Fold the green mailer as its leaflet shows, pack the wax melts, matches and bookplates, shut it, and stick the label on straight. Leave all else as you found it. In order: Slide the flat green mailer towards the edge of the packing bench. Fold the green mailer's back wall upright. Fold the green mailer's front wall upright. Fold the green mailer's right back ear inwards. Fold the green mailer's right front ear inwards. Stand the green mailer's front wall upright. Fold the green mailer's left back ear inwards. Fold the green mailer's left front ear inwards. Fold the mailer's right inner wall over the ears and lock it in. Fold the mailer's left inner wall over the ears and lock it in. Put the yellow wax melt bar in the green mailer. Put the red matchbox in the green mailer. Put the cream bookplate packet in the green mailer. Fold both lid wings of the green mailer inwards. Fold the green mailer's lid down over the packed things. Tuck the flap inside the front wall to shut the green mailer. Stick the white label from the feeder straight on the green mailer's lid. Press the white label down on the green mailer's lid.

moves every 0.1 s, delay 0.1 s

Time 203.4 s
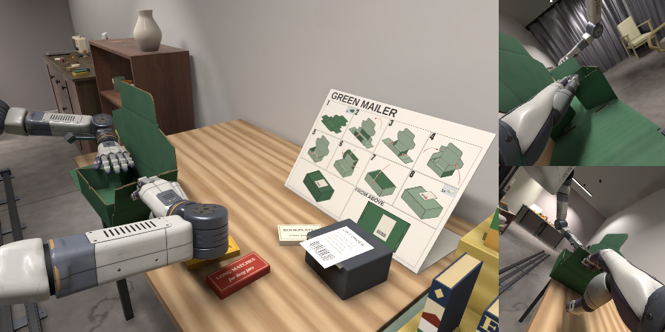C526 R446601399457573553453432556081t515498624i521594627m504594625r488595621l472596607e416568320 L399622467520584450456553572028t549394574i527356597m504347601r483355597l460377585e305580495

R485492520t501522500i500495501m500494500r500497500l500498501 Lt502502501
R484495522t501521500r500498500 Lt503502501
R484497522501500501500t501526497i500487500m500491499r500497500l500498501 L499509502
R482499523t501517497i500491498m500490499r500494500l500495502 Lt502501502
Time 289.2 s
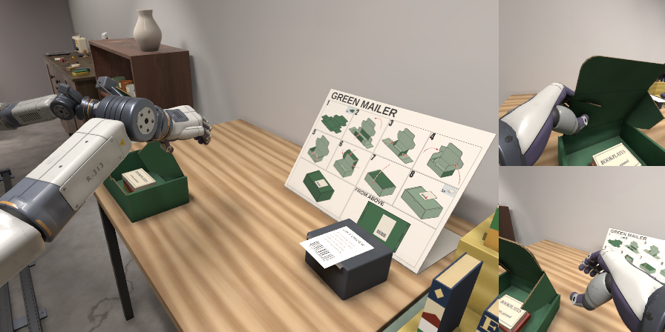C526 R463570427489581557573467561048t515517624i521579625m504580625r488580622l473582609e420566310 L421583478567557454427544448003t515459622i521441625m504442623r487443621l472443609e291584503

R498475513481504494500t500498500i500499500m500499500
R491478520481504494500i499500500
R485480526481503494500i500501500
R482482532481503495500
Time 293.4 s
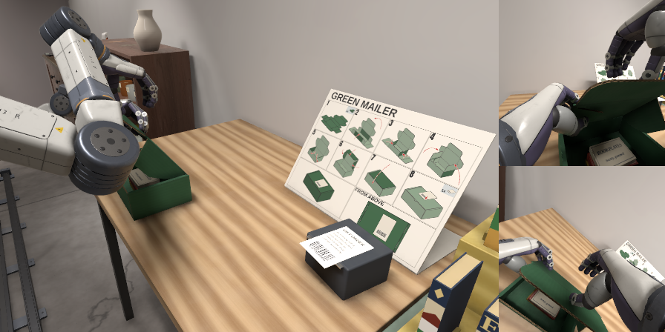C526 R427561460508599508575489566050t516514625i521578625m504579625r488579622l473582609e439561379 L421584478567558453426544448004t513463623i521445624m505443623r488440622l472441609e298602471

hold
Rt498495499
hold
L500499502t503489497i500502499m500504498r500502499l500501500
R501502500 L499502503500500499500t501498500i500501500m500501500r500501500l500501500
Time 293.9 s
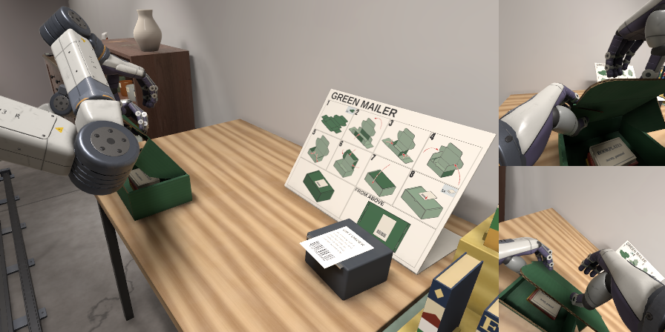C526 R427561460508599508575489566049t515515624i521578625m504579625r488579622l473582609e439561379 L421584478567558454426544448004t513463623i521445624m505443623r487440622l472441609e299603469

R501502501 L499504503501501498500t500502500i500498500m500498500r500498500l500498500
L498506504501501498500t500503500i500496500m500496500r500496500
L498506504501501498500t500500499i500499500m500499500r500499500l500499500
Rt499496501 L497505505501501498500t500501499i500498500m500498500r500498500l500497500
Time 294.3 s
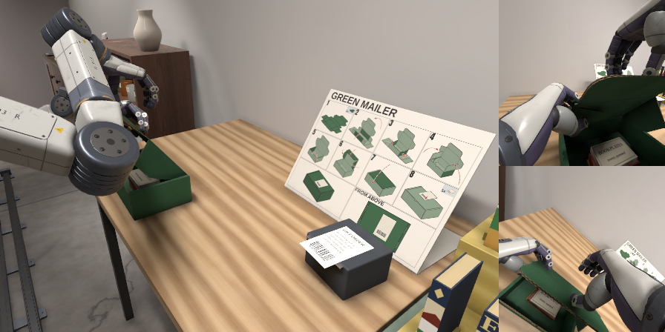C526 R428562461508599508575489566050t514513624i521578625m504579625r488579622l473582609e439561379 L421585479568557453427546450009t514466624i521443624m505441623r487439622l473440609e297602471

Rt499497501 L496504506t500508500i500490501m500491501r500491500l500492500
Rt500498501 L495504508t500515500i500485500m500486501r500487500l499485500
Rt500499500 L494504510501500500500m500487501r500490499l501491500
R500501500t501500500 L494502510t500516499i500488500m500489500r500490500l500488500
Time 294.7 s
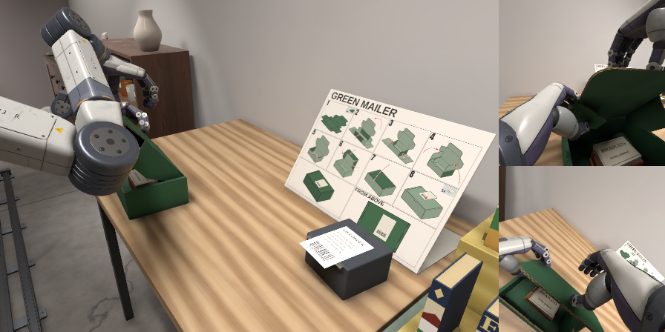C526 R427562461508599508575489566052t514512625i521578625m504579625r488579622l473582609e439561379 L419587481568556453427548451027t515475624i521433625m505432624r487430622l472432610e294601474

L493501511t501512499m499494500r500494500l500491500
Rt501501500 L493500513t501508500i500493500m499494500r500493500l500491500
R497503499t501498500i500503500m500502500r500502500l500502500 L492499515t500504501i500492501m500493501r500493500l500493500
R490510496500502500500 L490496519t500501501i500494500
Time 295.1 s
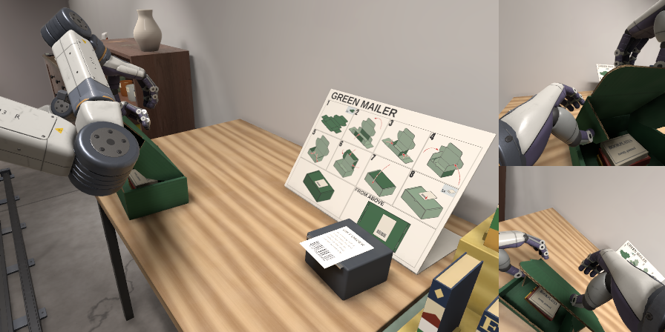C526 R428562461508599507574489566051t514513625i521578625m504579625r488579622l473582609e439561379 L416587486568557454427548452054t515490623i521421625m504421625r487420622l472419610e291600477

R483516494500503500500t501494500i500505500m500505500r500505500l500505500 L490495522501501500500t500504501i500492500m500493500r500493500l500495500e492492517
R481520493500503500500t502494499l500503500 L493496522503504501500i500495500m500495500e495489522
R482522493500503499500t502490499i500506500m500506500r500506500l500505500 L498499519507507503500t500505500i500494500m500494500r500494500l500494498e501486526
R485523492501502498500 L504504514511510505500
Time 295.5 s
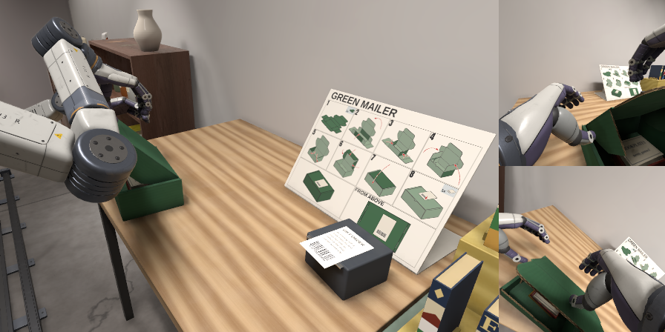C526 R422567459508599507576489564058t515510624i521583625m504583625r488584622l473586609e437565378 L413586494567558453426549454067t515494625i521412625m504413625r487412622l473412609e288596484

R487524492502501498500t501490500i500506500m500506500r500506500l500503500 L509507509513512506500t500504500i500496500m500495500r500495500l500494498
R489525493502500498500t500492500l500503499 L511509506514513506500l500497499
R490526494502500498500t499491500i500506500m500506500r500506500l500505498 L511509505514514506500t500505500i500496500m500496500r500496500l500496499
R491526495501500498500 L510509506514514506500m500497500r500497500
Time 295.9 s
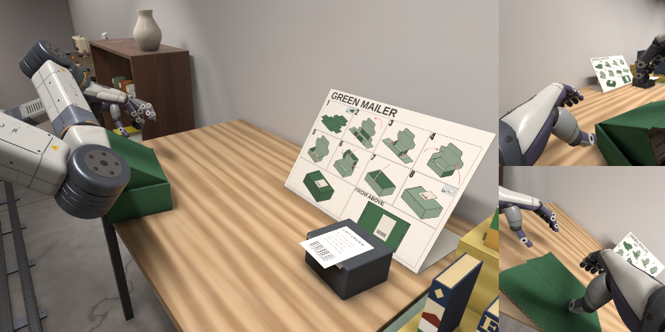C526 R417577456511599509577486562074t517501624i521589625m504589625r488590622l472591609e434570374 L415589499555570455417549474076t515499624i521408626m504407625r487407622l473405607e292590495

R493525495501500498500t498493499i500505500m500505500r500505500l500506498 L510509507514513506500t500505500i500495500m500496500r500496500l500496498
R495524496502500498500 L511509506514513506500t500503500r500497500
R496523497502500498500t499495499i500504500m500504500r500504500l499505498 L511509505514513506500t500504500i500495500m500495500r500495500l499495498
R497521498502500498500t499497500e497506489 L511509505515513506500
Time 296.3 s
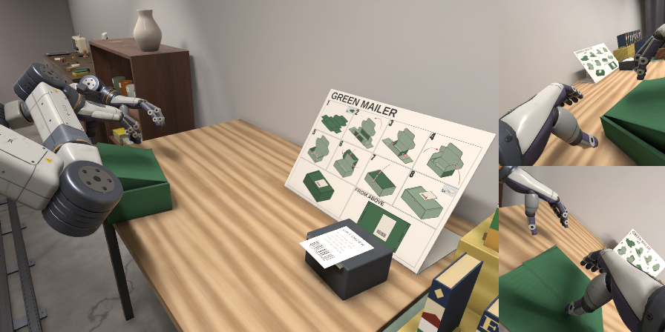C526 R414586454514598511577482561087t516493624i521595625m504595625r487595622l473595607e432575369 L419593501540582460410544500086t515504624i521402626m504403625r487403622l473404606e301584502

R498516499501500498500m500503500r500503500l500502499e499503492 L511510505515513506500t500504500i500496500m500495500r500495500l499495498
R499511499t499500500i500501500 L511510504514513506500
R499507499501500499500t499501500 L511511501513513506500t500503500i500498500m500497500r500497500l500497499
Rt499502500 L511513495513512505500
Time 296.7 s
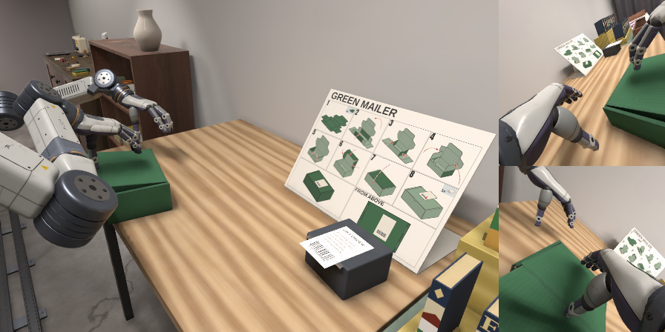C526 R413593453516598513577480561093t515491624i521598625m504598625r487599622l473597606e430577366 L422597504526592472409534525096t515509624i522397625m504398626r487397622l472399604e312578506

R500501500t499503501 L512516488512511504500i500499500m500498500
Rt499504501l499502499 L513520481510509504500
Rt499504501 L514522476509508504500
Rt500504501 L513521474508507503500
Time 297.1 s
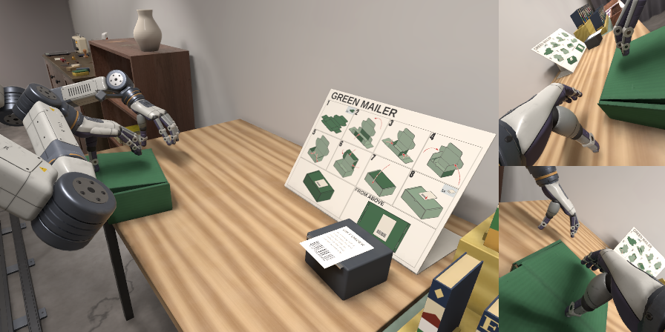C526 R413594453516598513576479561091t514492624i521598625m504598625r487599622l473597606e430577365 L427604500517597484413522544096t515510623i522397625m504396626r487396622l472397603e320576506

Rt500504501 L510519476506506502500
L506514483504504502500
Rt501503500 L504508490
hold
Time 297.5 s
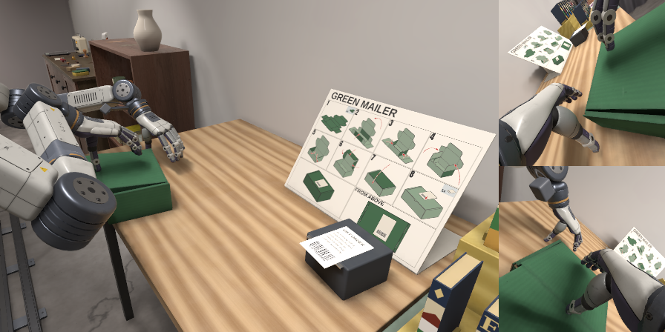C526 R413594453516598513576479561088t514495625i521598625m504598625r487599622l473597606e430577365 L431612491512599492416514553096t515510623i522396625m504395626r487396622l472397603e326577502

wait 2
Rt501500500
hold
Rt501499500
hold
L501501501
Rt501499500
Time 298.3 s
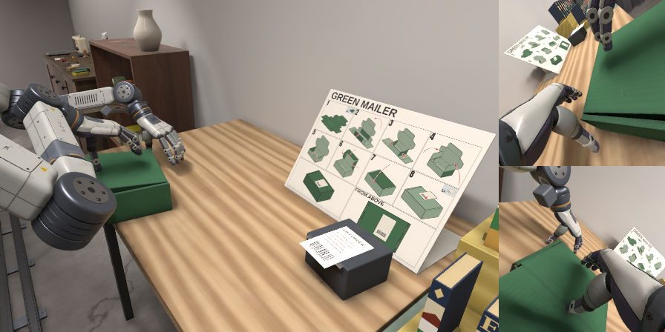C526 R413594453516598513576479561087t515497624i521598625m504598625r487599622l472597606e430577365 L431612490511599492416514553096t515510623i522396625m504395626r487396622l472397603e327577502

Rt501498500
hold
hold
L496484501502500502500
L492468501503501504500
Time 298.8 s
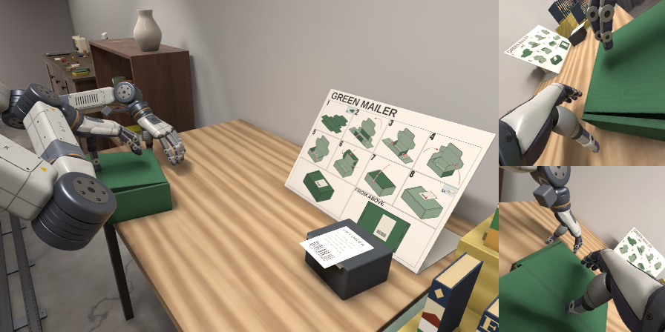C526 R413594453516598513576479561088t515496625i521598625m504598625r487599622l472597606e430577365 L431612490511599492416514553096t515510623i522396625m504395626r487396622l472397603e327577502

Rt500499500 L487462500503501504500
L481469496502501504500
L475477492502500504500
L469483489503500505500
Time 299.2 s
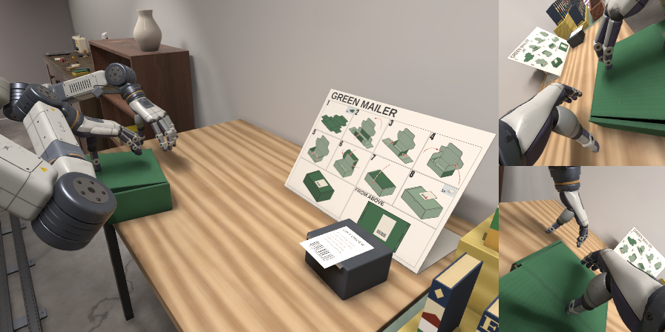C526 R413594453516598514576479561088t515495625i521598625m504598625r487599622l472597606e430577365 L425599490506600496416507554096t515510623i522396625m504395626r487396622l472397603e326572506

L465490487502500504500
L466494487502500503500
Rt500499499 L469501488501500503500
R500501500 L476507489
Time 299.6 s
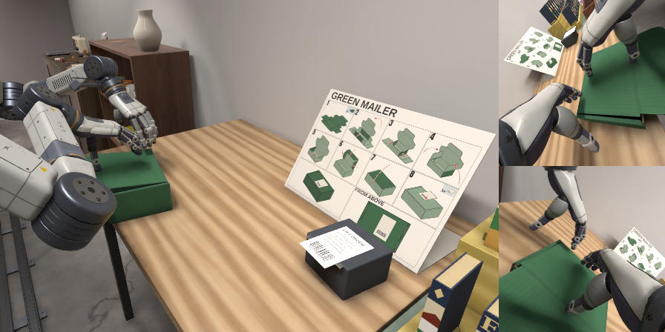C526 R413594453516598514576479561088t515495625i521598625m504598625r487599622l472597606e430577365 L412595485501600500416501554096t515510623i522396625m504395626r487396622l472397603e317573510

R501505500500501500500 L484512493
R501509500500502500500 L492513496
R501510500500502500500 L497512499
R502508500 L499509499
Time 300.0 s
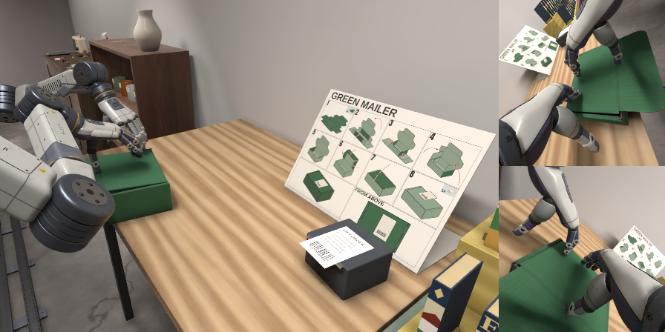C526 R413596453516598513577479560089t515494624i521598625m504598625r487599622l472597606e430578365 L406599482500600500416500554096t515510623i522396625m504395626r487396622l472397603e310575510

R506505503500498500500 L502504502500498500500
R511502505500495500500t500501501 L504502503500495500500
R515501507500494500500t500503501 L507502505500493500500
R515501507500493500500 L508502505500493501500m500501500
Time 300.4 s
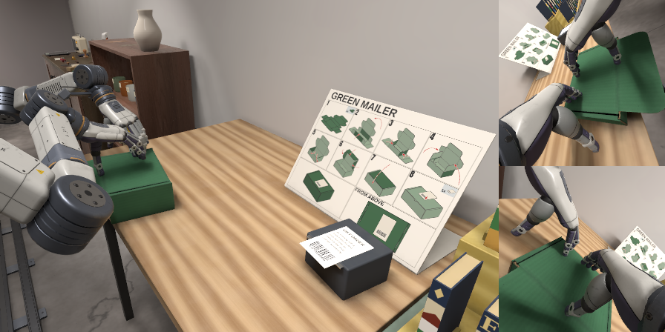C526 R415598454516598513575479563091t516492624i521598625m504598625r487599622l472597606e430577363 L406600483501600500414501551096t515510623i522396625m504394625r487396622l472397603e310576509

R514501507500493499500t499504501 L507502505500493501500
R514501507500493499500t499505501 L507502505500493501500m499502500
R513501507501494499500 L506502505500493501500
R512501506501495500500t499505501e508491493 L506502504501494501500
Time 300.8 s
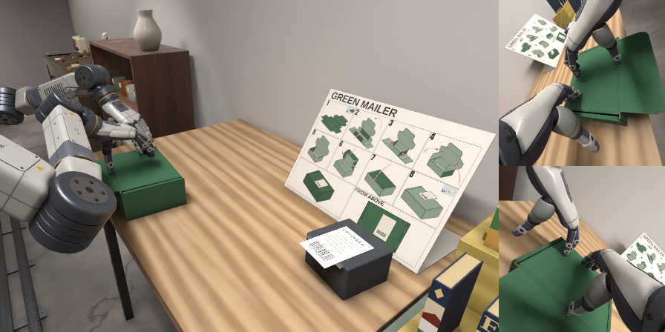C526 R420598457514598514569480569090t515493624i521598625m504598625r487599622l472598606e433574360 L409600484500600499409501542096t515510623i522396625m504395625r487396622l472397603e311576509

R509501504501496500500t499505501 L504502503
R506500503t499504501i500501500m500501500r500501500l500502499 L502502502500498501500
R502496501 L501502501
R498491500500501499500t500501500i500502500m500502500r500502500l500503499 Lm500502501
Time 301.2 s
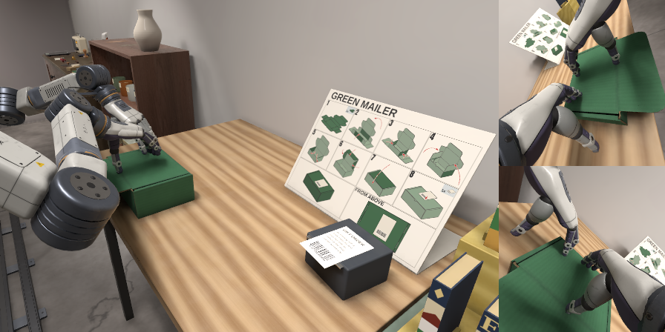C526 R423597458514598515566480572087t515496625i521599625m504599625r487599622l472598606e435571358 L410600485500600499407500538096t515510623i522396625m504395625r487396622l472397603e312576508

R491490497501502499500t500497500
R486493495501503499500t501495499i500502500m500502500r500502499l500502499
R483497493501504498500
R483498494502503498500t500497499r500501500
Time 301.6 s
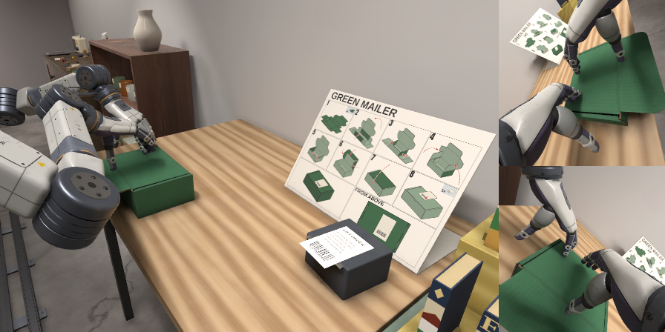C526 R420594457515598516568478570092t515494625i521601625m504601625r487601622l472601604e435572360 L411600485500600499407501538096t515510623i522396625m504396625r487396622l472397603e312576508

R486499495501502499500t500498500 Lm500501501
R492500497
R496500499500501500500
hold
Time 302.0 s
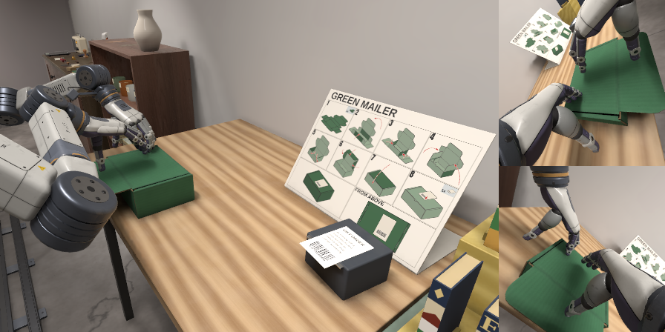C526 R415594455517597517570476568095t515491624i521602625m504601625r487602622l472601604e432575362 L411600486500600499407501538096t515510623i522396625m504396625r487396622l472397603e312576508

hold
R501500500
hold
R499502500500501500500
R496506499501502499500
R495508499501503499500
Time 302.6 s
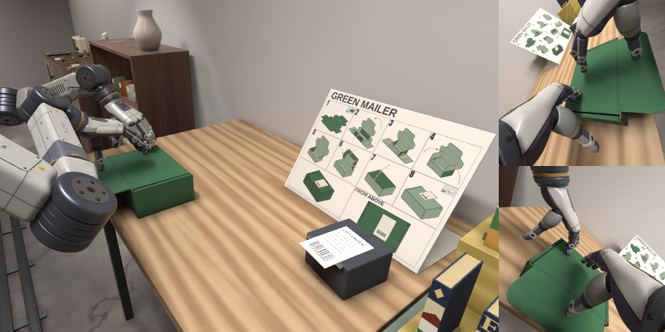C526 R414594455518597517570475567095t515492624i521602625m504601625r487602622l472601604e432575362 L411600485500600499407501538096t515510623i522396625m504396626r487396622l472397603e312576508

R496507499501503499500
R498505500 L504498503500501501500
R499503500500501500500 L510490507500503500500
R500501500 L520487513500504499500m499500500
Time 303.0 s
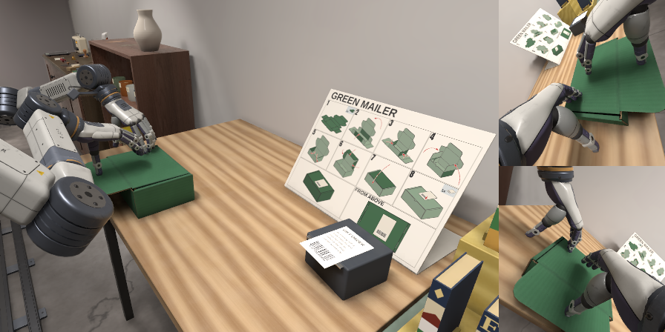C526 R413596455520596518572474564095t515492624i521602625m504601625r487602622l472601604e430578362 L411600486500600499408500538096t515510623i522396625m504396626r487396622l472397603e312576508

L530492517499505498500m500499499
L534501518499505498500
L534507517499505497500
L527516511499505497500
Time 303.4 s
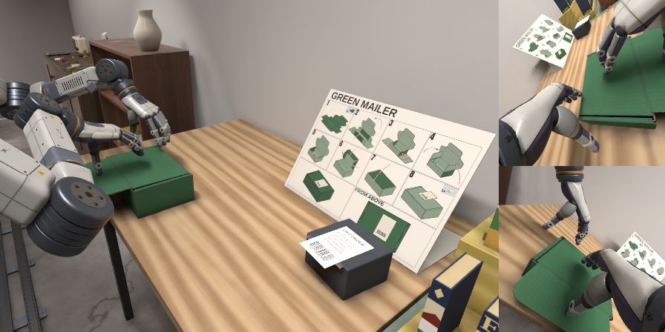C526 R413597455519597517572474564095t515492624i521602625m504601625r487602622l472601604e430578362 L423598493502600498411503545096t515510623i522396625m504396625r487396622l472397603e322572509

L518527502499504496500
L509531495499504497500
R500500500 L502528492499503498500
R500503500501500499500 L499519491
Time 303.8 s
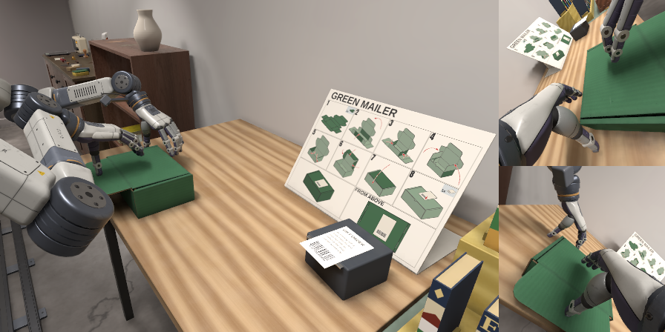C526 R413597455519597517572474564095t515492624i521602625m504601625r487602622l472601604e430578362 L430608493506600496414508550096t515510623i522396625m504396625r487396622l472397603e327574505

R501508500502500498500 L497511492
R501512500503500496500 L497504494500500499500
R503513501504500495500e498502493
R504512502505500494500t501503501e499501493
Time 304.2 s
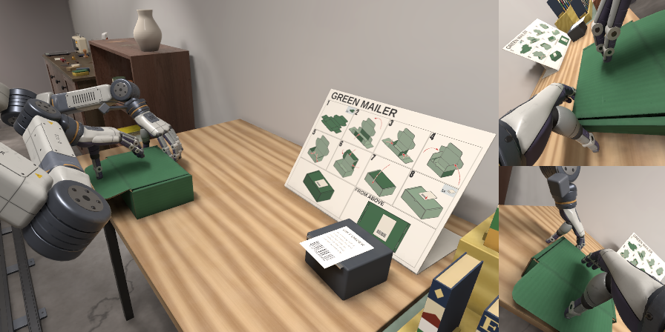C526 R413599455522595520571470563096t514489623i521602625m504601625r487602622l472601604e429579361 L429611491508600495414509550096t515510623i520395624m504396625r487396622l472397603e326576503

R508508504506501493500t501505501
R509503505505500494500t501507502 Li502502501
R510497506502500497500t501509503
R510493506500500500500t501513504
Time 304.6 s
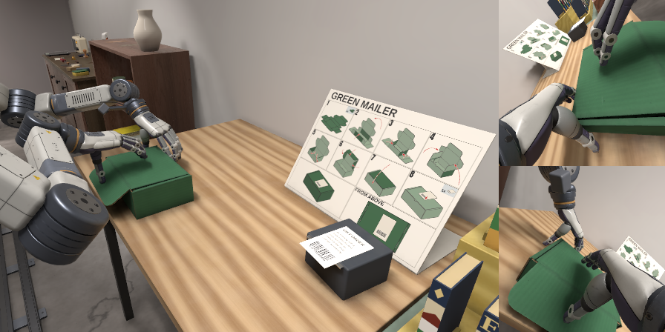C526 R415601456529592526569462561096t515483621i521602625m504601625r487602622l472601604e429579359 L429611491508600495414510550096t515510623i520394624m504396625r487396622l472397603e326577503

R509490506499501502500t501516505 L499503499i503503501
R507490505499501502500t501519506
R505493504499500501500t501519505 Li504503501
R504496503499500500500t501516504
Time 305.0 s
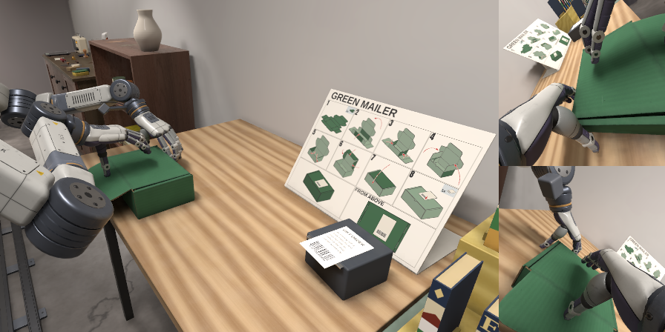C526 R417597458526594523571465562096t515490624i521602625m504601625r487602622l472601604e430577361 L429611491508600495414510550096t515510623i520396625m504396625r487396622l472397603e326577503

Rt500512502
Rt500508501
Rt500504501
Rt500502500
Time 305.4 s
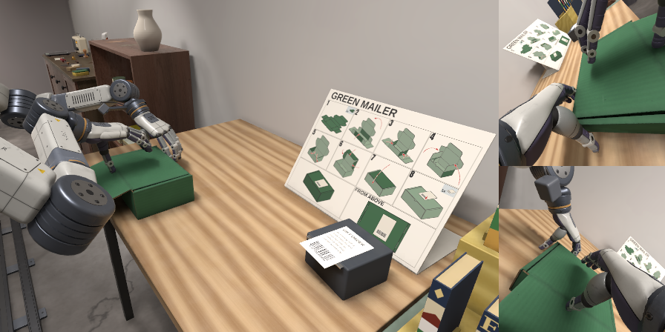C526 R418596458525594522571466562087t516500626i521602625m504601625r487602622l472601604e431577362 L429611491508600495414510550096t515510623i522396625m504396625r487396622l472397603e326577503

R501501500t499500500
Rt500497499i500502500m500502500r500502500l500502499
R499502499t500495499 Li501502500
R498503499501500499500t500493498i500503499m500504500r500503500l499503499 Li501503500
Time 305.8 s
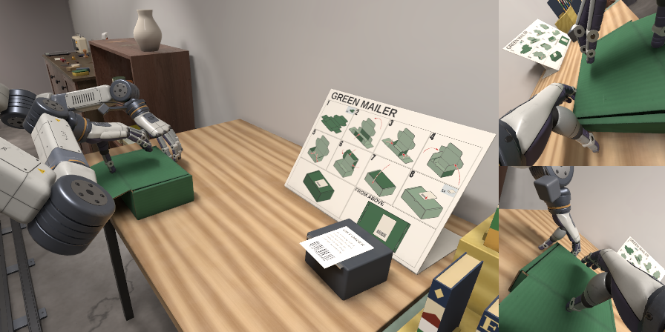C526 R418596458526594523571466562090t515498626i522603625m504602625r487603622l472602604e431577362 L429611490508600495414510550096t515510623i522397625m504396625r487396622l472397603e325577503

R496504498t500492498 Li500503500
R496505498501499499500t500490497m500503500r500503500l500502499 Li500506502
R495507497501499499500t500490497l500502499 Li499507502
R494509496502499498500t500490497r500501500 Li499508502
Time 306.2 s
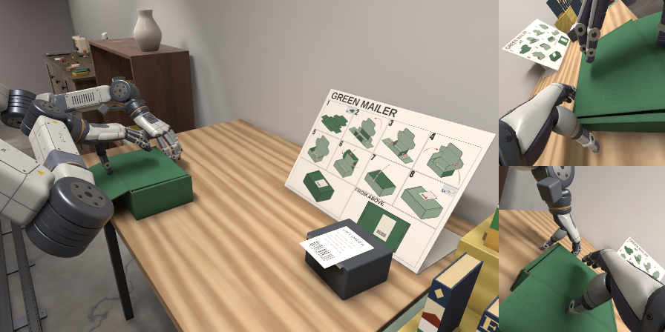C526 R417597458526593524570464562096t515493624i522605624m504606625r487607622l472603603e430577361 L429612490508600495414509550096t515510623i522401626m504396625r487396622l472397603e325577503

R492512495503500496500t500491497 Li499501500
R493516495504500494500 Li499494499
R497518498506500493500t501493497e495505490 Li500490498
R504518501506500493500t503493497
